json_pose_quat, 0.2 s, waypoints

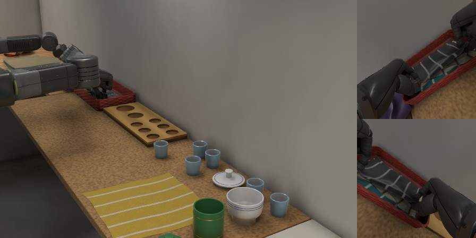R 671 38 49, 15 7 -99, 97 -20 14, 0, tips 15 34 124, 17 47 124, 6 45 63, -10 43 56, -22 42 51. L 704 210 59, 6 -14 -99, -92 37 -11, 0, tips 12 -39 124, 18 -51 124, 6 -45 63, -10 -43 56, -22 -42 51. Base. Camera -380 -1375 602, 68 65 -35, 69 -72 0
{"right": {"position": [0.671, 0.038, 0.049], "rotation": [0.021, 0.770, 0.632, 0.083], "gripper": 0.000, "thumb": [0.015, 0.034, 0.124], "index": [0.017, 0.047, 0.124], "middle": [0.006, 0.045, 0.063], "ring": [-0.010, 0.043, 0.056], "little": [-0.022, 0.042, 0.051]}, "left": {"position": [0.704, 0.210, 0.059], "rotation": [0.012, 0.558, -0.826, 0.075], "gripper": 0.000, "thumb": [0.012, -0.039, 0.124], "index": [0.018, -0.051, 0.124], "middle": [0.006, -0.045, 0.063], "ring": [-0.010, -0.043, 0.056], "little": [-0.022, -0.042, 0.051]}, "base": [0.000, 0.000, 0.000]}

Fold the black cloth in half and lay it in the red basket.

{"right": {"position": [0.666, 0.041, 0.055], "rotation": [-0.012, 0.773, 0.632, 0.059], "thumb": [0.015, 0.034, 0.123], "index": [0.016, 0.058, 0.125], "middle": [0.006, 0.044, 0.070], "ring": [-0.010, 0.041, 0.062], "little": [-0.021, 0.040, 0.056]}, "left": {"position": [0.703, 0.211, 0.065], "rotation": [0.032, 0.561, -0.826, 0.045], "thumb": [0.015, -0.035, 0.124], "index": [0.016, -0.058, 0.124], "middle": [0.006, -0.044, 0.069], "ring": [-0.010, -0.040, 0.062], "little": [-0.021, -0.040, 0.056]}}
